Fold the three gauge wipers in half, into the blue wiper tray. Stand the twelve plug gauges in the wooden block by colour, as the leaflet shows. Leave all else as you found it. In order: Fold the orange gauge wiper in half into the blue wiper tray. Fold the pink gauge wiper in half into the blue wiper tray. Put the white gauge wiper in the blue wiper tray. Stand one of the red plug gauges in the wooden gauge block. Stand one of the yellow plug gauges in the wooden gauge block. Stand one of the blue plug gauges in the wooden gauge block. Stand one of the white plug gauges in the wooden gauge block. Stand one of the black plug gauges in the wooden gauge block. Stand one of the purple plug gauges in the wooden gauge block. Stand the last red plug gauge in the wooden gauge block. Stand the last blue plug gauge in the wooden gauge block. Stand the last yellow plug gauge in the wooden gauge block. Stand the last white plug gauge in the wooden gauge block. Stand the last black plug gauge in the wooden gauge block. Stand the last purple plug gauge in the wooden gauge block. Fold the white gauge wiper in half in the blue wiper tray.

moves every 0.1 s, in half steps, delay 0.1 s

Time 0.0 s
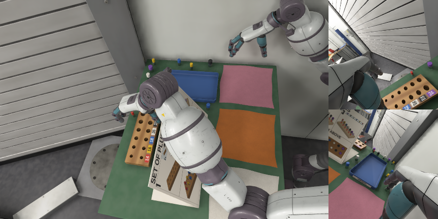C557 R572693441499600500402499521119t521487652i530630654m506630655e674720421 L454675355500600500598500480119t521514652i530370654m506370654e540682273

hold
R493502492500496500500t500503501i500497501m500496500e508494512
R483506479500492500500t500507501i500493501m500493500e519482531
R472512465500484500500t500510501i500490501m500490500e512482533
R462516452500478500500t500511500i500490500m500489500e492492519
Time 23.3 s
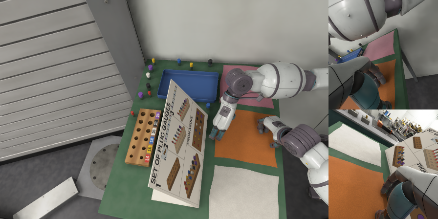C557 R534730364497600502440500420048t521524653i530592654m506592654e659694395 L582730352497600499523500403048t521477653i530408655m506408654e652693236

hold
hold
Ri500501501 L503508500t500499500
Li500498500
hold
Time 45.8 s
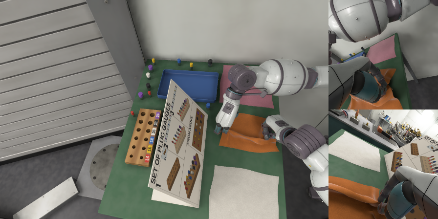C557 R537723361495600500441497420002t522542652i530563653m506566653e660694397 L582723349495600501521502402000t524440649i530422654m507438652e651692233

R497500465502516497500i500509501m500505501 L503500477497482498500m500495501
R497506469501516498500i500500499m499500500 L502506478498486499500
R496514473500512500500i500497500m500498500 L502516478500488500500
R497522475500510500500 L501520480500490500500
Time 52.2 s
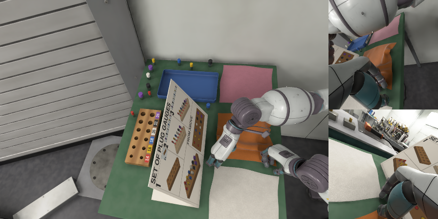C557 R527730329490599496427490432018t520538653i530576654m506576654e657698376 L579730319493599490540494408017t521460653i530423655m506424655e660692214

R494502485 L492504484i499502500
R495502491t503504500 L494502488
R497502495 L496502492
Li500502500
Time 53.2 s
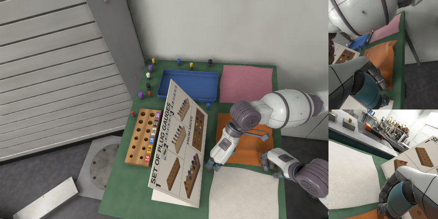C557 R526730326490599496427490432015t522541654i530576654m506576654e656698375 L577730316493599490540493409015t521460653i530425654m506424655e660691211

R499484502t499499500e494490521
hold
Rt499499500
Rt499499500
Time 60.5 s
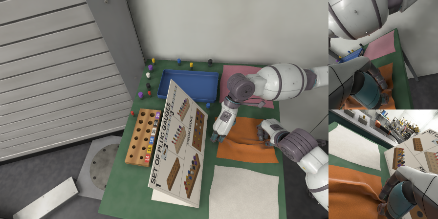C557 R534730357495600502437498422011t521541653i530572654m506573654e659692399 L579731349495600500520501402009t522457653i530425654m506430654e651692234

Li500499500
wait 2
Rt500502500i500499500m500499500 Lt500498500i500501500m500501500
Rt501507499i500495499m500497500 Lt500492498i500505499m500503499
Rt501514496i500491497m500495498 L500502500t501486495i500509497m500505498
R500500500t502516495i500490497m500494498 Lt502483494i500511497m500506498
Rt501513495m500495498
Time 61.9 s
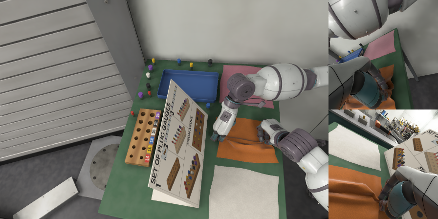C557 R534730357495600502437498422000t521550651i530568654m506566653e659692399 L579731349495600500520501402000t522449651i530431653m506436653e651692234

Rt502511496i500489496
Rt502512496m501497499
Lm501504498
hold
Rm500497499
Ri499488496
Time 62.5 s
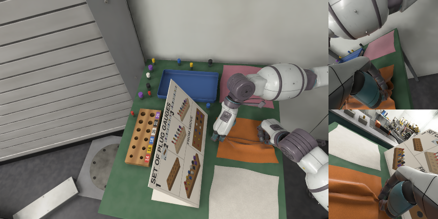C557 R534730357495600502437498422000t522550651i531568654m506565653e659692399 L579731349495600500520501402000t522449651i529431653m506436653e651692234

hold
R499500502 L500502500
R499492502t502513496m500497499 L500494500
R499482502501502498500 L500482500
R498468499i499488495m500497499 L500468500497500500500
R498460499501502498500t502514495i499487495 L500460500
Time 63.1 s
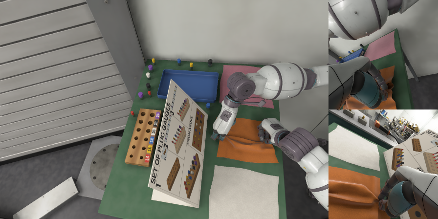C557 R534728358495600502437499423000t522551652i531568655m506562652e658692399 L579728349495600500520501402000t522449651i529431653m506436653e651692234

R500458500501504498500 L502458501
R499456502501504498500 L502456501
R499454502501504498500 L500452500498498499500
R500454503 L500452500
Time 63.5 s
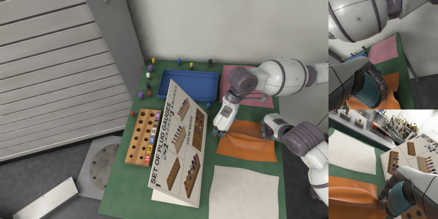C557 R534719357496600503435500424000t522551652i531568655m506562652e657690400 L579719349494600499521500402000t522449651i529431653m506436653e648689234

R502458507500504500500 L502456504500500500500
R503456510502504501500 L504458508499500502500
R502456514502506501500 L503456512
R502456517503504502500 L504456514499500504500
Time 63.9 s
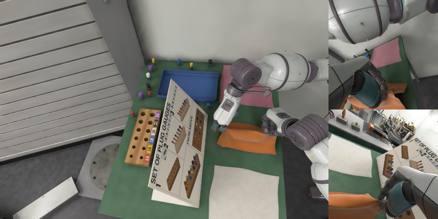C557 R534709359495600504433500426000t521551651i531567655m506562652e655688402 L579710350494600498521500402000t522449651i529431653m506436653e645687235

R504460521503504502500 L506460515499500504500
R505460522505504504500 L505460517498502506500
R507460523505506504500 L503460518498502506500
R505462522 L505464517499500504500
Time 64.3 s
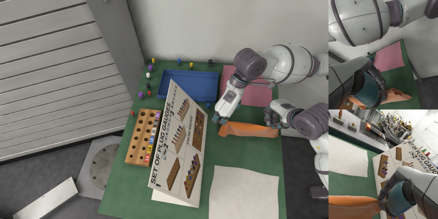C557 R535700364493599507430500429000t521551651i531567655m506562652e655686407 L580700354490599497521499402000t522449651i529431653m506436653e641683238

R504468521503504502500 L506468515499500504500
R503472518503504502500 L503470512499500504500
R504480514 L503478510
R501486508502502501500 L502486507
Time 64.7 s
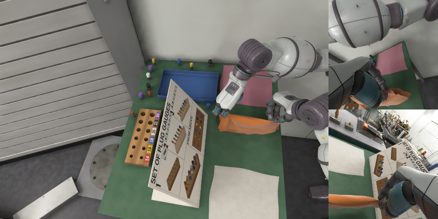C557 R536694368491599509428500430000t521551651i531567655m506562652e655685409 L581694356487599497521499402000t522449651i529431653m506436653e639681239

hold
R500500500
hold
hold
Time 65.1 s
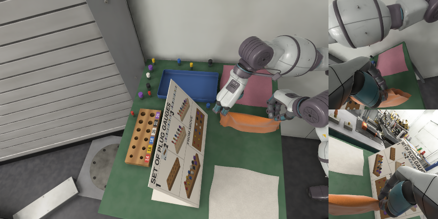C557 R536693368491599510428500431000t521551651i531567655m506562652e655684410 L581693357487599497521499402000t522449651i529431653m506436653e638681240

hold
hold
hold
hold
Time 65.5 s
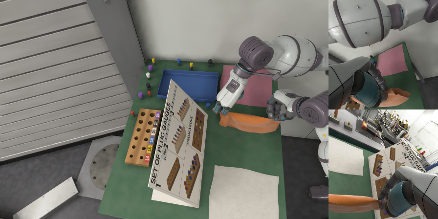C557 R536693368491599510428500431000t521551651i531567655m506562652e655684410 L581693357487599497521499402000t522449651i529431653m506436653e638681240

R500500500
hold
hold
hold
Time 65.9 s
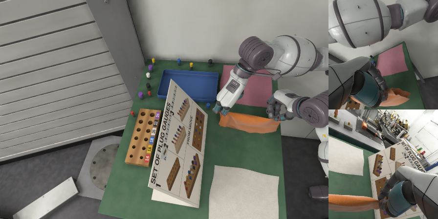C557 R536693368491599510428500431000t521551651i531567655m506562652e655684410 L581693357487599497521499402000t522449651i529431653m506436653e638681240

hold
hold
hold
hold
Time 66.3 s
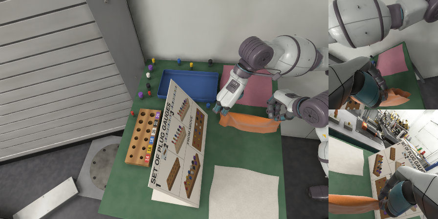C557 R536693368491599510428500431000t521551651i531567655m506562652e655684410 L581693357487599497521499402000t522449651i529431653m506436653e638681240

R500496503 L502496501
R501490506 L502490504
R501484508 L504484508
R503480510 L504480511
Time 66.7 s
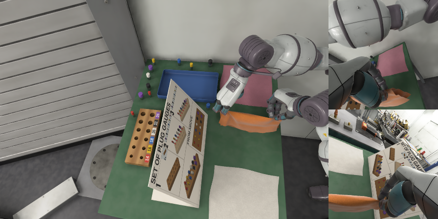C557 R536691369491599510428500431000t521551651i531567655m506562652e655684410 L581692358487599497521499402000t522449651i529431653m506436653e638681240

R503478512e496496502 L504478511
R503478512 L504476511
R501484508 L504482508
R501488506 L502488507
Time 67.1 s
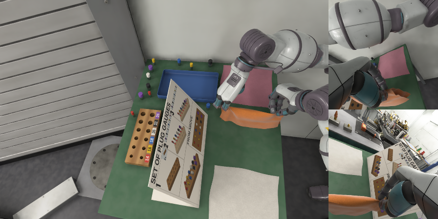C557 R536687371491599510428500431000t521551651i531567655m506562652e654683411 L582687360487599497521499402000t522449651i529431653m506436653e636679243

R500494503
hold
hold
hold
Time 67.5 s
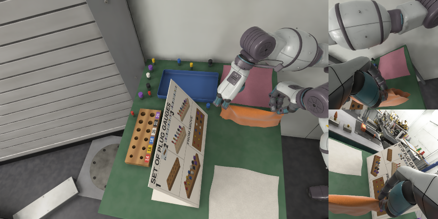C557 R536686372491599510428500431000t521551651i531567655m506562652e654682412 L582686360487599497521499402000t522449651i529431653m506436653e635678244

hold
R500498500
L500498500
hold
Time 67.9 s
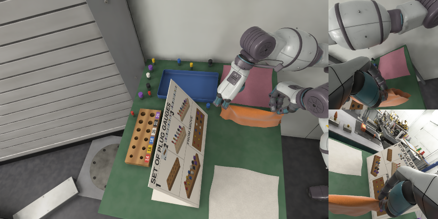C557 R536686372491599510428500431000t521551651i531567655m506562652e654682412 L582686360487599497521499402000t522449651i529431653m506436653e635678244

hold
hold
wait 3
B507501493
B520504482
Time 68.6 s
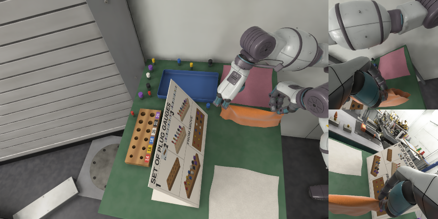C557 R536686372491599510428500431000t521551651i531567655m506562652e654682412 L582686360487599497521499402000t522449651i529431653m506436653e635678244

L496502499 B535507469
L488508498500500500500 B547508459
B556509450
B562510445
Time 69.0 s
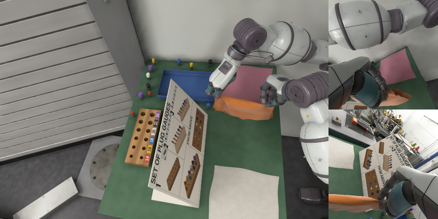C557 R527686390492599511420500440000t521551651i531567655m506562652e648682416 L571686373486599498509500400000t522449651i529431653m506436653e611679251

B564510443
B561509445
L502500501 B555509450
B546508458
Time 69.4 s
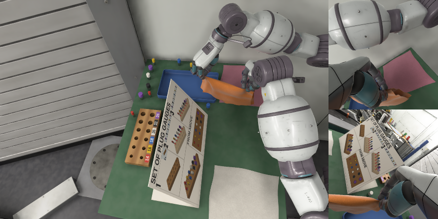C557 R517686417494599512412500453000t521551651i531567655m506562652e641682424 L558687394486599500494499400000t522449651i529431653m506436653e578678267

B535506469
B520503481
hold
hold
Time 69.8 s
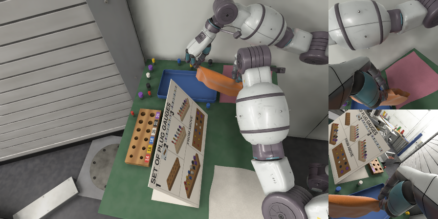C557 R514687429495599512409501459000t521551651i531567655m506562652e639682427 L553687403487599501487499401000t522449651i529431653m506436653e566678274

hold
hold
hold
hold
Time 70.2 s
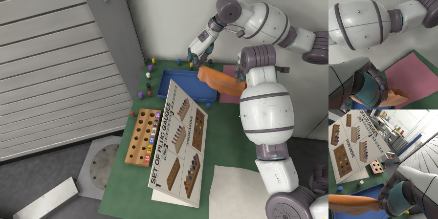C557 R515686428495599512409500458000t521551651i531567655m506562652e640682427 L555686402486599501487500401000t522449651i529431653m506436653e566678274

hold
hold
hold
hold
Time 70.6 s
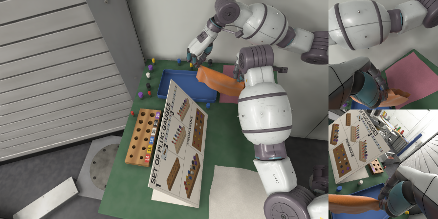C557 R515686428495599512409500458000t521551651i531567655m506562652e639682427 L555686402486599501487500401000t522449651i529431653m506436653e566678274

hold
hold
hold
hold
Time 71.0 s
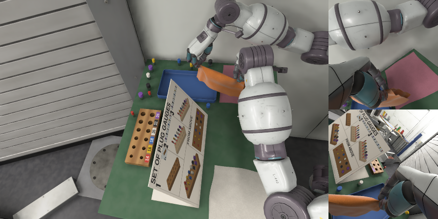C557 R515686428495599512409500458000t521551651i531567655m506562652e639682427 L554686402486599501487500401000t522449651i529431653m506436653e566678274

hold
hold
hold
hold
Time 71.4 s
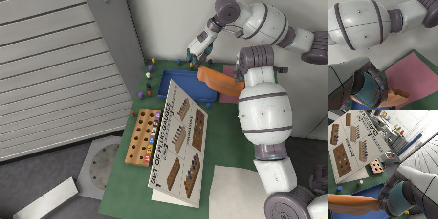C557 R515686428495599512409500458000t521551651i531567655m506562652e639682427 L555686402486599501487500401000t522449651i529431653m506436653e566678274

hold
hold
hold
hold
hold
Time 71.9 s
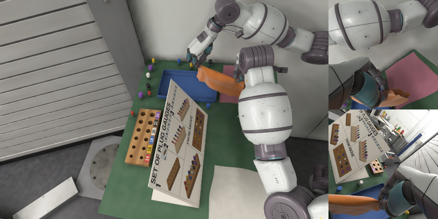C557 R515686428495599512409500458000t521551651i531567655m506562652e639682427 L555686402486599501487500401000t522449651i529431653m506436653e566678274

hold
R491500505503498500500 L491500508503500500500
R480500512 L483500518508498499500
R468500518504496498500 L473500527511498499500
R460502522507496498500 L467502535514496498500
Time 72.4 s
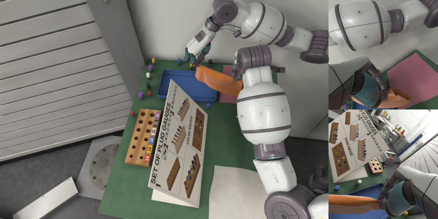C557 R513686430495599514409501458000t521551651i531567655m506562652e638681427 L552686405487599505488503401000t522449651i529431653m506436653e566679275

R453500527510494497500 L459500542517496498500
R452502528510494497500 L458502543520496498500
R452502528510494497500 L458504546520496498500
R450502527511494499500 L460504547518496499500
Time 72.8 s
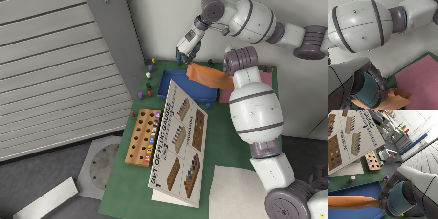C557 R502686436497598520412507454000t521551651i531567655m506562652e627673428 L543687415489598517491516402000t522449651i529431653m507436653e568680279

R452504528511492499500 L460502547520494501500
R454506529510492497500 L460504547520494501500
R455506531510492497500 L461508548518494499500
R455506531510492497500 L463508550517494501500
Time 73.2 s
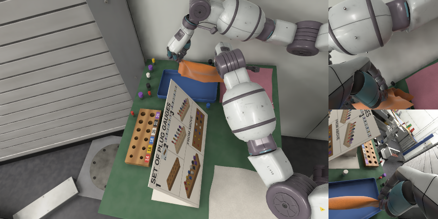C557 R493687442498597526414512450000t521552651i531567655m506562652e620667427 L536687424488595527494527404000t522449651i529431653m507436653e570680282

R456512529510492497500 L466512552517494501500
R460520527508490496500 L469520549516494500500
R463528527508490496500 L470528548514494498500e496488517
R467534525508492496500 L472534544513494500500e488482511
